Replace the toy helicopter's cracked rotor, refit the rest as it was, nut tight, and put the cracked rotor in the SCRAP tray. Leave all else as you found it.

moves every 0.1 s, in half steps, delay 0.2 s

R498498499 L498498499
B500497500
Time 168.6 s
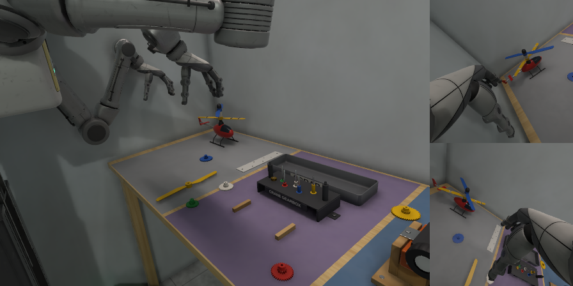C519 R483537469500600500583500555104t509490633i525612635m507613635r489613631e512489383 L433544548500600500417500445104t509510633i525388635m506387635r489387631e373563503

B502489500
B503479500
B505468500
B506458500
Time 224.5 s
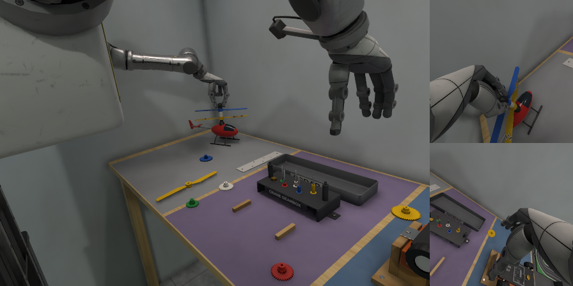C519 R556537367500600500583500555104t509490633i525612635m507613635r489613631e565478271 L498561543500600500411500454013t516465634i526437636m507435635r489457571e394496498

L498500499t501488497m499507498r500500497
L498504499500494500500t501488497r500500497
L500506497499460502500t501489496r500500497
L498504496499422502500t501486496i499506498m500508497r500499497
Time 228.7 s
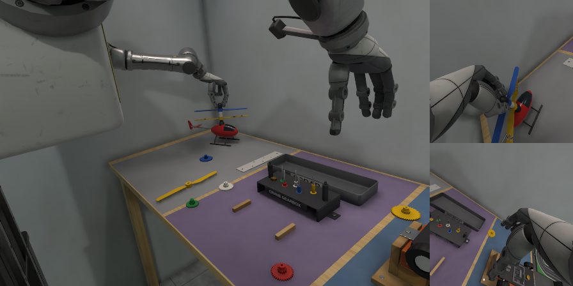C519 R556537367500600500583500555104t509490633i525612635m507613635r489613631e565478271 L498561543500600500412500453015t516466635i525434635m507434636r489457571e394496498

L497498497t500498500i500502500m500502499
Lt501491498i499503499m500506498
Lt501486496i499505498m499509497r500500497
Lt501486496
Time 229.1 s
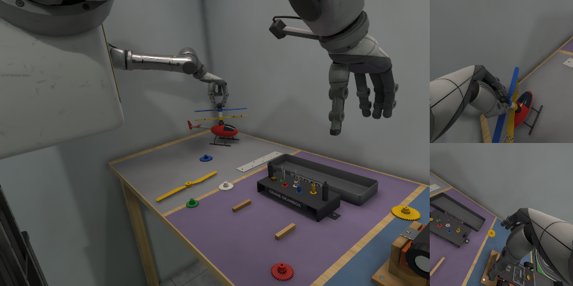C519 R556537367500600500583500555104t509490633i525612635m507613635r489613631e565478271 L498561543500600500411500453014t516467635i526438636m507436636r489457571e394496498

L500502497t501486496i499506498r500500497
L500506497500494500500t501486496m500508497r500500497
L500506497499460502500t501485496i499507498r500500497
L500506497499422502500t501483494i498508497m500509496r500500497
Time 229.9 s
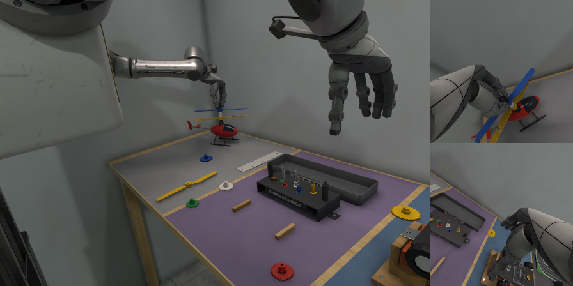C519 R556537367500600500583500555104t509490633i525612635m507613635r489613631e565478271 L497561543500600499443500418010t516465634i526439635m507438635r489456564e397505496

L501504498502394501500t501483495
L501502498500394503500t501482495r500498499
L500502497500394503500t501482494e624520473
L500502497500400503500t501485496i499506498m500507498
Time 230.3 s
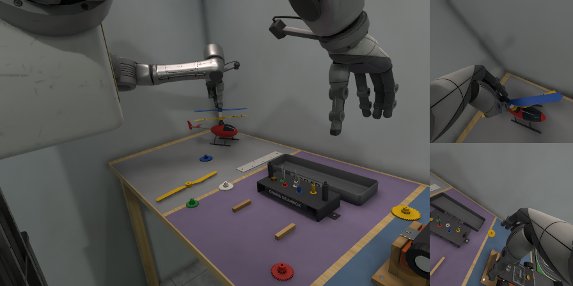C519 R556537367500600500583500555104t509490633i525612635m507613635r489613631e566478271 L497561543501600500517500401010t516465634i525439635m506438635r489455561e415514493

L500500497500434503500t500495498i500502499m500503499r500501500
L500498497500474503500t500501500i500499500m500500499r500501501
L497496497m500500499
L497494497t500501500i499499500m500499500
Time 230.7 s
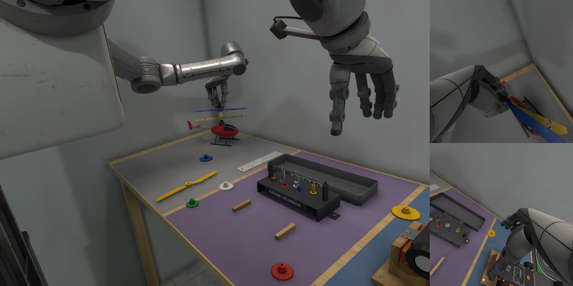C519 R556537367500600500583500555104t509490633i525612635m507613635r489613631e565478271 L498561543500600499575500434011t516466634i526439635m507438636r489454560e436517488

Lm500499500
L498496499500504500500t500502500i500498500m500497500
L498498499500538500500t499505500i500492500m500492500r500501502
L498498499501578498500i500491500m500493500r500501505e417492525
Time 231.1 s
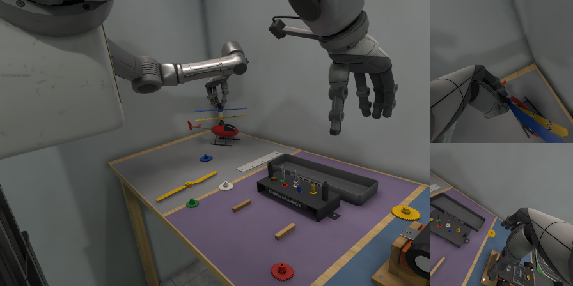C519 R556537367500600500583500555104t509490633i525612635m507613635r489613631e565478271 L498561543499600499575500434015t516468634i525436635m507436635r489454561e437517488

L496496499501600498500t500502500i500495500r500502507
L494496498498606499500t500499500m500499500r500501506
L497498497498606499500t500498500r500501505
L500498497500606497500e402458518
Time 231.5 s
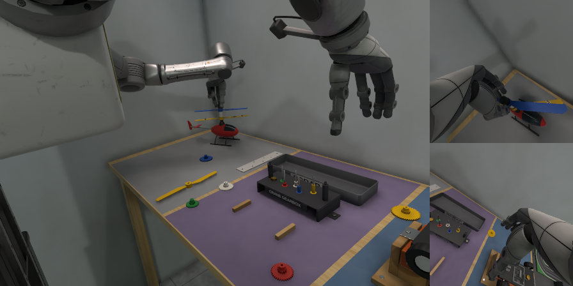C519 R556537367500600500583500555104t509490633i525612635m507613635r489613631e565478271 L498561543499600500527500404027t515472635i526429635m507429635r489456567e422515492

L500498497500606497500
L497498497498604499500
L496496499497604497500
L496494499498600496500
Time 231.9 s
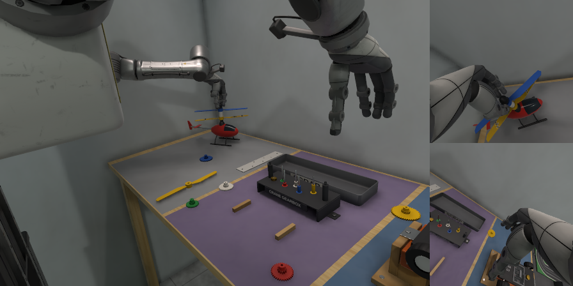C519 R556537367500600500583500555104t509490633i525612635m507613635r489613631e565478271 L498561543498600500460500408025t515470635i526429635m507429635r489457571e401507496

L499492502499566494500
L500494500501526496500
hold
hold
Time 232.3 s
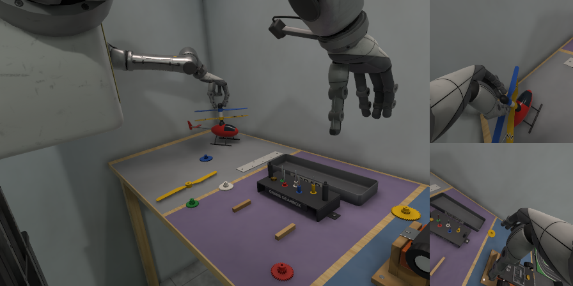C519 R556537367500600500583500555104t509490633i525612635m507613635r489613631e565478271 L498561543500600500412500453025t515470635i526429635m507429635r489457571e394497498

hold
L500496497t500497500i500502500m500502500
Lt501494500i500505500m500505500
Lt501494500i500505500m500505500
Lt501494500i500505500m500505500
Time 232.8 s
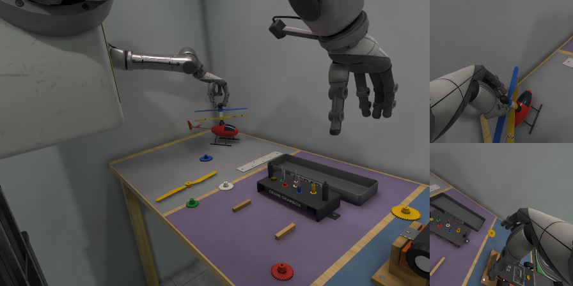C519 R556537367500600500583500555104t509490633i525612635m507613635r489613631e565478271 L498561543500600501411500454022t515469635i526430635m507430635r489457571e394496498

Lt500499500i500505500m500505500
Li500501500m500505500
Lt501494498i499502499m500502499
Lt502486496i499504498m500503498r500499498
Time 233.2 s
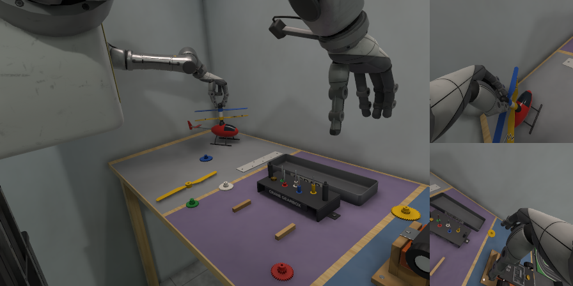C519 R556537367500600500583500555104t509490633i525612635m507613635r489613631e565478271 L498560543500600500411500454014t516466635i526435636m507436636r489457571e394496498

Lt502484495i499506498m500504497r500500497
Lt501486496r500500497
Lt501487496i499507498m500505497r500500497
L500500497t501487496r500500497
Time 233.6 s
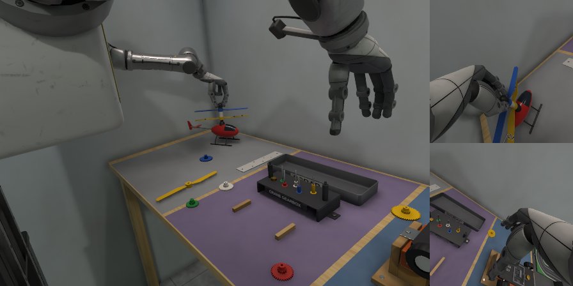C519 R556537367500600500583500555104t509490633i525612635m507613635r489613631e565478271 L498561543500600500411500454012t516463634i526435635m507436635r489456569e394497498

L498504496500492500500t501487496r500500497
L498504496499460502500t501487496m499505498r500499497
L498504496499424502500t501485496i498508498m499506498r500499497
L500504497500402500500t501483494i498509497m499507497r500499497e540554489
L500504497502394501500t501483494
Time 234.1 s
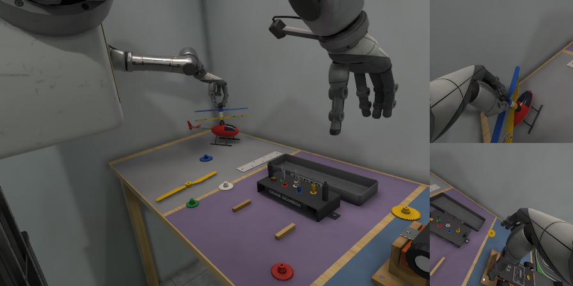C519 R556537367500600500583500555104t509490633i525612635m507613635r489613631e565478271 L498561543500600500418500443012t516463634i526435635m507436635r489456564e394499497

L498504499502394501500t501483494r500499498
L500504500502394501500t501483495i498510497
L498504499500396503500t501483494m500506498r500498499e608538483
L498502499500396503500t501482494
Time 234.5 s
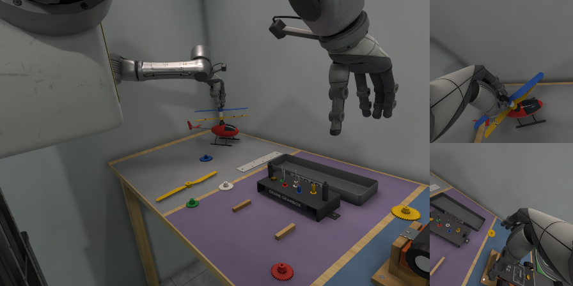C519 R556537367500600500583500555104t509490633i525612635m507613635r489613631e565478271 L498561543501600499478499402011t516463634i526435635m506437634r489455561e404510495

L498502499500394503500t501482494
L498502499499400504500t501486495i499508497m500505498
L497500497499434504500t500495498i500503499m500502499
L497498497t500501500i500499500m500499500
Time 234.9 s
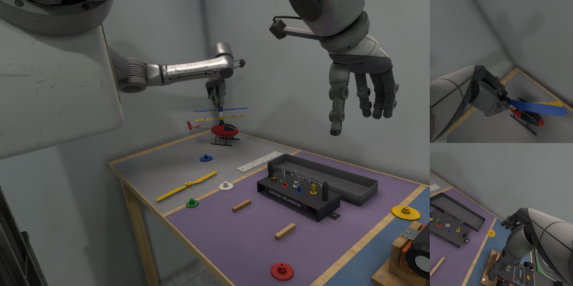C519 R556537367500600500583500555104t509490633i525612635m507613635r489613631e565478271 L498561543501600499553499415011t516463634i525435636m506437634r489453560e427517491

L496496499502494501500
L495494496i499499500m500499500
L497494497t500500499i500499500m500499500
L498496499500506500500t500502500i500497500m500497500
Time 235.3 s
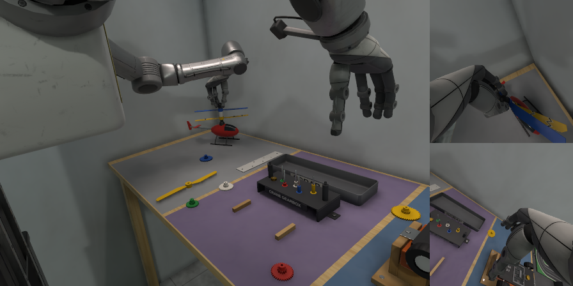C519 R556537367500600500583500555104t509490633i525612635m507613635r489613631e565478271 L498561543500600499575499434014t516465634i526434636m506436635r489453560e437517488

L498498499500540500500t499505500i500495500m500495500r500502503e462492515
L498498499500578500500i500496500m500495500r500503506
L496498499500598500500m500497501r500503507
L494498498500604497500r500501506e392474527
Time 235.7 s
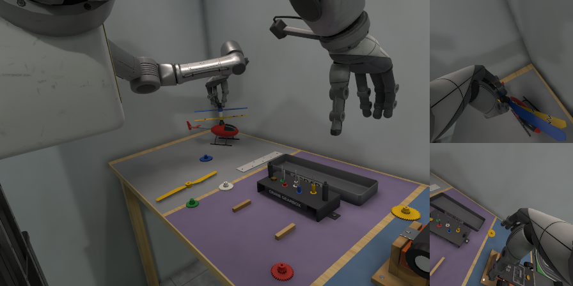C519 R556537367500600500583500555104t509490633i525612635m507613635r489613631e565478271 L498561543500600499567500425020t516467634i525431636m506432635r489454561e433517489

L497498497500606497500r500500505
L497496497498606499500r500500503
L497498497498606499500t500499500
L498498499498604496500r500500501e430448512
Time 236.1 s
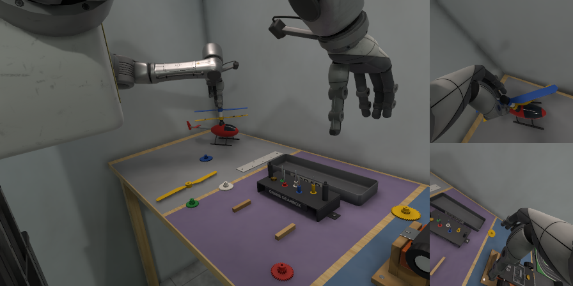C519 R556537367500600500583500555104t509490633i525612635m507613635r489613631e565478271 L498561543499600500499500400025t515470634i526429636m506429636r489456569e410512494

L498496499498604496500
L497494500498600496500
L497492500501564496500
L499492502501524496500
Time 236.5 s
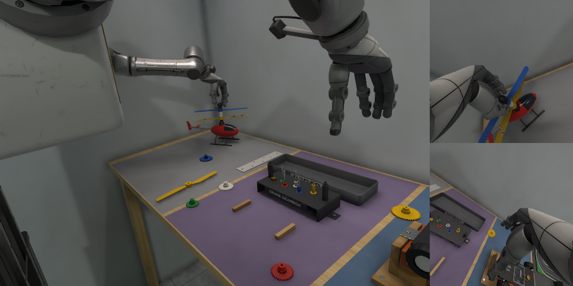C519 R556537367500600500583500555104t509490633i525612635m507613635r489613631e565478271 L498561543498600500436499424025t515470634i526429636m506429636r489456571e395501497

L500496497
hold
hold
hold
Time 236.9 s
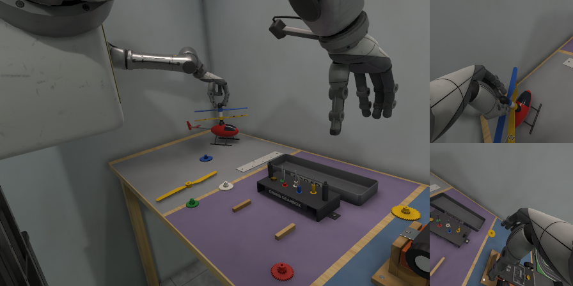C519 R556537367500600500583500555104t509490633i525612635m507613635r489613631e565478271 L498560543500600500411500453025t515470634i526429636m506429636r489456571e394496498

L498498499
Lt500498500i500502500m501502500
L498498499t501495500i500506500m501505500
Lm500505500
Lt501495500i500506500m500506500
Lt500498500i500506500m500506500
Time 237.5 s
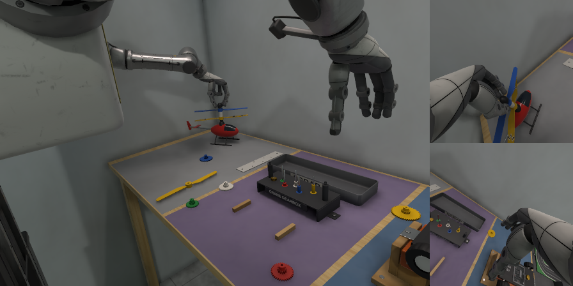C519 R556537367500600500583500555104t509490633i525612635m507613635r489613631e565478271 L498560543500600500412500453022t515468634i526430636m507430636r489456571e394496498

Lt500501500i500504500m500501500
Lt501493498i499503499m500503498r500500499
Lt502485495i499505497m499505496r500500497
Lt502485496
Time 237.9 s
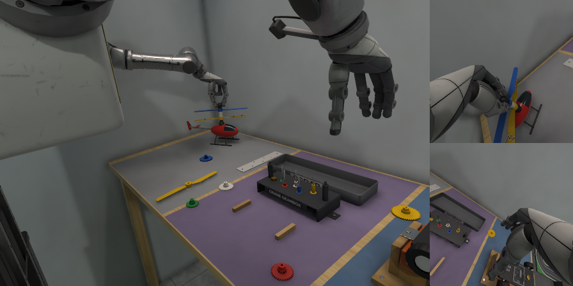C519 R556537367500600500583500555104t509490633i525612635m507613635r489613631e565478271 L498560543500600500412500453014t516466635i526436636m507436636r489456571e394496498

L500502497500502500500t501487496m500506498r500500497
L500504497500494500500t501488496i499506498r500500497
L498504496500460500500t501489497r500500497
L498504496499422502500t501486496i498507498m499506498r500500497
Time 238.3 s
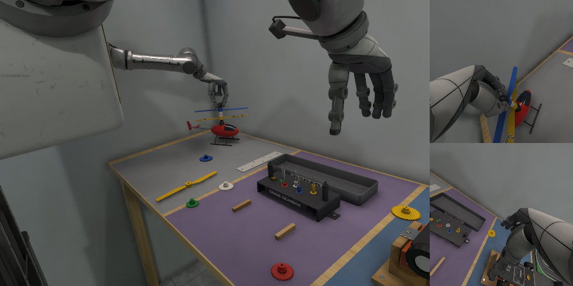C519 R556537367500600500583500555104t509490633i525612635m507613635r489613631e565478271 L498561543500600500412500453011t516463634i526436635m507437635r489456568e394496498

L500504497499402502500t501485495i498508498m499507497r500499497
L501504498502396501500t501484495m499508497r500499497
L501504498502396501500t501484495i498509497m500507497r500499497
L498504499502396501500t501484495i498508497e595544486
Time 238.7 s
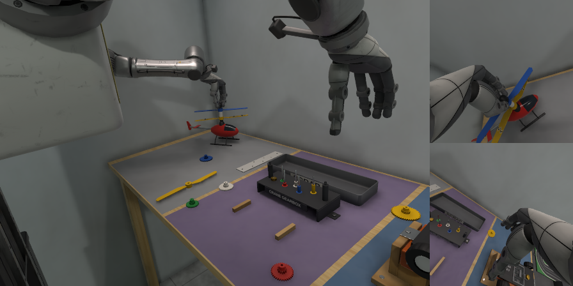C519 R556537367500600500583500555104t509490633i525612635m507613635r489613631e565478271 L498561543500600499451499413010t516463634i526437635m506437635r489456564e397504496

L498504499502394501500t501483494r500499498
L498504499500394503500t501483494
L498502499500394503500t501483494r500499499
L498502499500398503500t501487496i499506498m500505498e622510472
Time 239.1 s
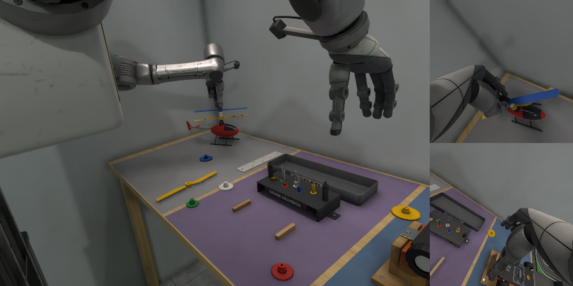C519 R556537367500600500583500555104t509490633i525612635m507613635r489613631e566478271 L498561543501600500526499403010t516463634i526437635m506438635r489454561e415514493

L498500496500434503500t500495498i499502499m500502499
L498498496500474503500t500501500i500499500m500499500r500501500
L496496499
L496494499t500501500
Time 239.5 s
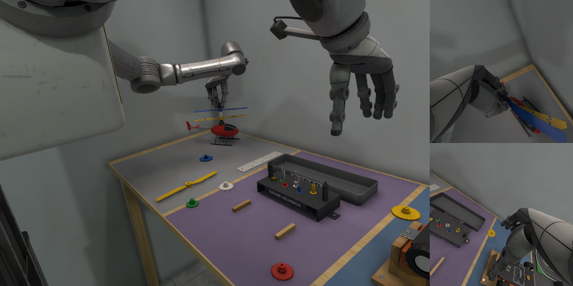C519 R556537367500600500583500555104t509490633i525612635m507613635r489613631e565478271 L498561543500600499573499432011t516463634i526436635m506437635r489454560e435517488

L497494497i500499500m500499500
L498496496500504500500t500502500i500497500m500497500
L498496499500538500500t499505500i500494500m500493500r500501503
L498498499500578500500i499494500m500493500r500501506
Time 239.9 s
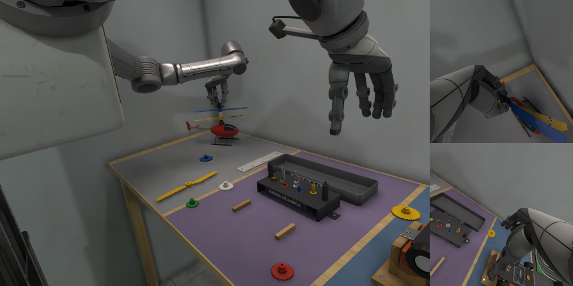C519 R556537367500600500583500555104t509490633i525612635m507613635r489613631e565478271 L498561543500600499575500433015t516466634i526434635m506435635r489455560e436517488

L496498499500600500500t500502500m500496500r500500507e395482527
L494498498500604497500i500499500r500501506
L497498497500606497500r500501505
L500498497498606499500i500501500e405460517
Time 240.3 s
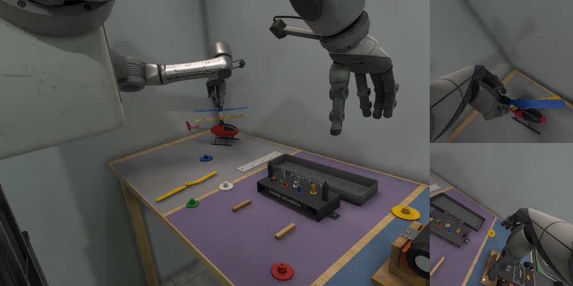C519 R556537367500600500583500555104t509490633i525612635m507613635r489613631e565478271 L498560543499600500527500404026t515470634i525428635m506428635r489456567e422515492

L500498497498604499500r500500502
L497498497500604497500
L497496497498606496500
L497494500498600496500
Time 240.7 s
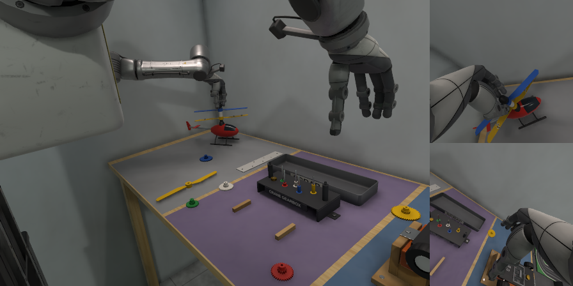C519 R556537367500600500583500555104t509490633i525612635m507613635r489613631e565478271 L498561543498600500452499413025t515470634i525429635m506428635r489457571e401507496

L499492502499564494500
L500494500501524496500e499480504
hold
hold
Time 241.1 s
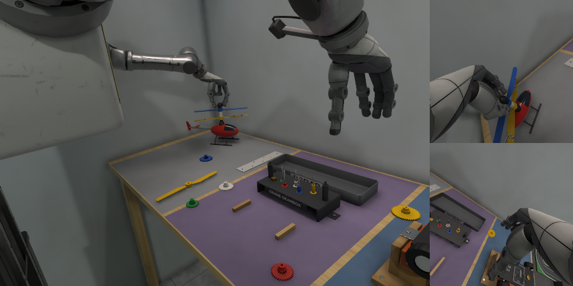C519 R556537367500600500583500555104t509490633i525612635m507613635r489613631e565478271 L498561543500600500412500452025t515470634i525429635m506428635r489457571e394497498

L498496499
Lt500499500i500502500m500501500
L500498500t501496500i500505500m500505500
hold
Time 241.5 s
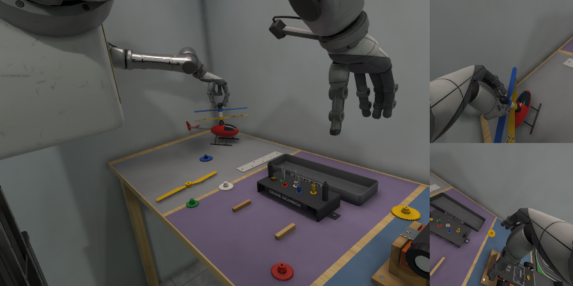C519 R556537367500600500583500555104t509490633i525612635m507613635r489613631e565478271 L498560543500600501411500454025t515470634i525429635m506428635r489457571e394496498

Lt501496500i500505500m500505500
Lt500499500i500505500m500505500
Lt500502500i500505500m500505500
Li500501500m500505500
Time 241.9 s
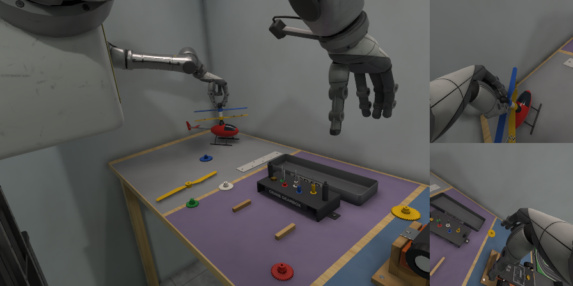C519 R556537367500600500583500555104t509490633i525612635m507613635r489613631e565478271 L498561544500600500412500453016t516466634i525435636m506434635r489457571e394496498

Lt501494499i500502499m500501499
Lt501487497i499503498m500501498r500500497
Lt501487497i499504498
Lt501490497i499505498m500503498r500500497
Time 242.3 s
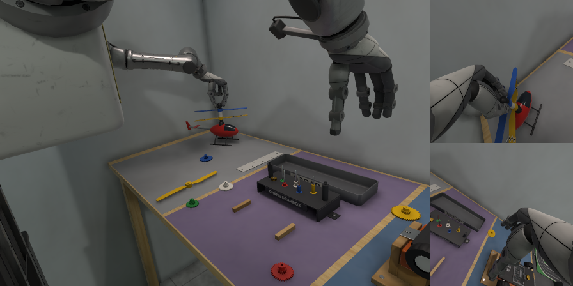C519 R556537367500600500583500555104t509490633i525612635m507613635r489613631e565478271 L498561544500600500412500453014t516467634i526437635m506437635r489457571e394496498

L500500497t501491497i499506498m500505498r500500497
L500504497500494500500t501491497r500500497
L498504496499460502500t501490498r500500497
L498504496499420502500t501489497i499506498r500499497
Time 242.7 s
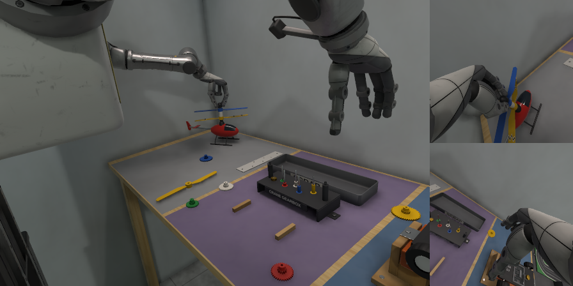C519 R556537367500600500583500555104t509490633i525612635m507613635r489613631e565478271 L498561544500600501412501453012t516465634i526437635m507436635r489456567e394496498

L500502497500402500500t501488497i499507498m500505498r500499497
L500504497502398501500t501487496m500506498r500499497
L500502497502396501500t501487496
L500502497502396501500t501487496r500499498
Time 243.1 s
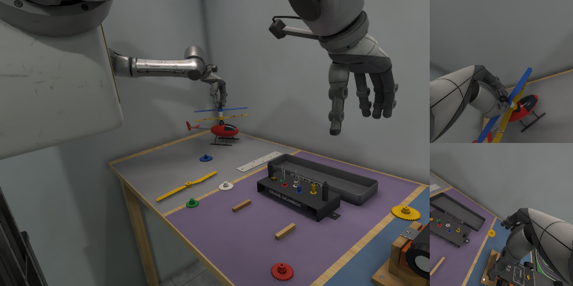C519 R556537367500600500583500555104t509490633i525612635m507613635r489613631e565478271 L498561544500600499451499413012t516465634i526437635m507436635r489455563e397504497

L500502497500396503500t501487496e608536483
L500502497500396503500t501487496r499498499
L500502497500398503500t501487496
L498500496500404503500t501487496r500499500
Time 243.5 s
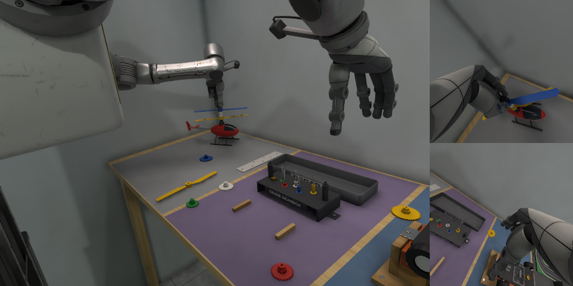C519 R556537367500600500583500555104t509490633i525612635m507613635r489613631e566478271 L498561544501600499525499403012t516465634i526438635m507436635r489454560e415514494

L498492496500440503500t501487496
L500484497500476503500t501487496
L496478499t501487496
L496478499t501487496
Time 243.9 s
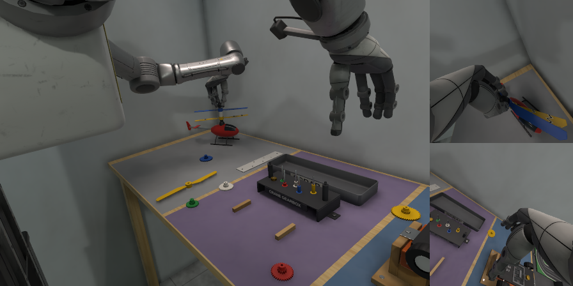C519 R556537367500600500583500555104t509490633i525612635m507613635r489613631e565478271 L498560543500600499572499430012t516464634i526438635m507436635r489453560e435517489

L497486497t501487496
Lt501487496
Lt501487496
L498498499t501487496
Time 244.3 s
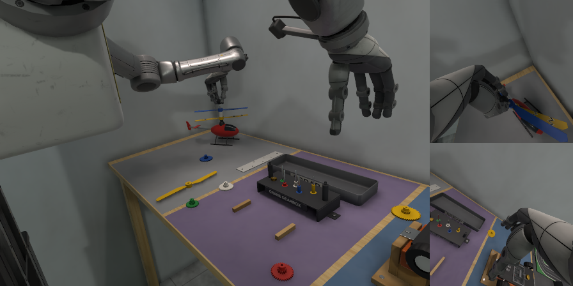C519 R556537367500600500583500555104t509490633i525612635m507613635r489613631e565478271 L498557543500600499572500431012t516464634i526438635m507436635r489453560e436516489

Lt501487496
Lt501487496
Lt501487496
L496498499t501487496
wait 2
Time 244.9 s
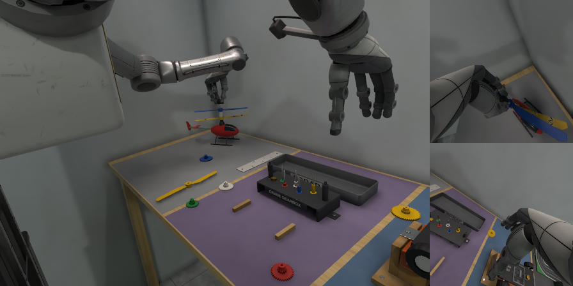C519 R556537367500600500583500555104t509490633i525612635m507613635r489613631e565478271 L498557543499600499572500431012t516464634i526438635m507436635r489453560e436516489

hold
L502480494e496468515
L507464485501500498500e491442529
L519472458501502498500e495438527
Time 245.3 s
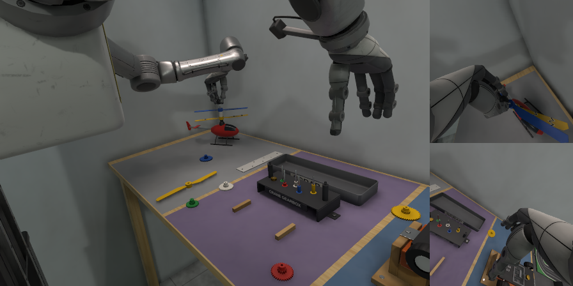C519 R556537367500600500583500555104t509490633i525612635m507613635r489613631e565478271 L498557543499600499572500431012t516464634i526438635m507436635r489453560e435516489

L530494429e509448518
L541508410e524454509
L546514403497502500500e537462502
L550518399e548476493
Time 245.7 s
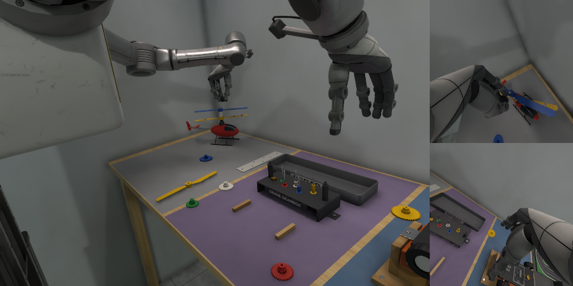C519 R556537367500600500583500555104t509490633i525612635m507613635r489613631e565478271 L502553535500600500571500430012t516464634i526438635m507436635r489453560e434504494

L549522400e554490485
L546534403498502499500e555508478
L544546409e557518472
L536564426498502499500e554514472
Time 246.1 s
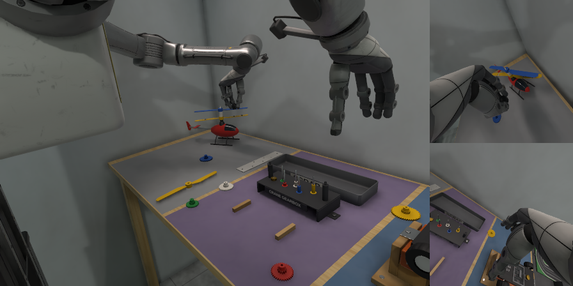C519 R556537367500600500583500555104t509490633i525612635m507613635r489613631e565478271 L514558512500600500571500429012t516464634i526438635m507436635r489453560e442499494

L525576445e546518473
L514576467
L506568484500502500500
L499566494
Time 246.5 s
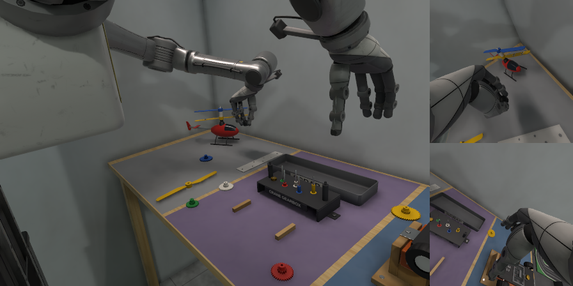C519 R556537367500600500583500555104t509490633i525612635m507613635r489613631e565478271 L521573497500600500570500428012t516464634i526438635m507436635r489453560e452502488

R497498500 L497566497
L496568499498500499500
L497566500
L498556499
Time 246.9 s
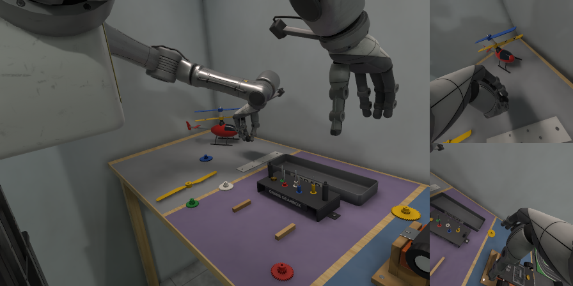C519 R556537367500600500583500555104t509490633i525612635m507613635r489613631e565478271 L522588496499600500569500428012t516464634i526438635m507436635r489453560e455510484

L498544499e513518482
L497528500
L497514500t501490498i499505499m499505498
L496506499t500497499i500502499m500502499
